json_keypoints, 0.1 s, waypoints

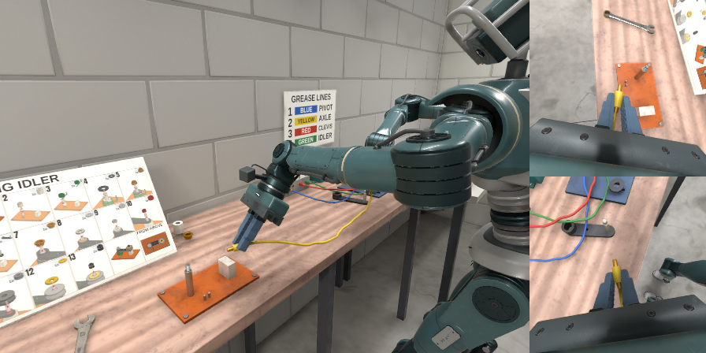R 351 36 104, 29 -40 -87, -81 -59 0, 13. L 297 614 139, 11 58 -81, 98 -18 0, 12. Base. Camera -170 912 451, 75 -59 -29, -62 -78 -3
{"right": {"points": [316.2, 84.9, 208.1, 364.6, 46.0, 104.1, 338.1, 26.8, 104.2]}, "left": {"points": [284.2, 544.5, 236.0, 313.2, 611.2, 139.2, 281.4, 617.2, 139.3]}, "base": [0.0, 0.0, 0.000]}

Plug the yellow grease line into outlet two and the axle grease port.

{"right": {"points": [321.5, 76.7, 246.8, 367.5, 36.4, 143.0, 352.2, 23.5, 143.2]}, "left": {"points": [293.5, 522.6, 284.0, 322.4, 588.1, 187.2, 302.8, 593.6, 187.3]}, "base": [0.2, 0.2, 0.000]}
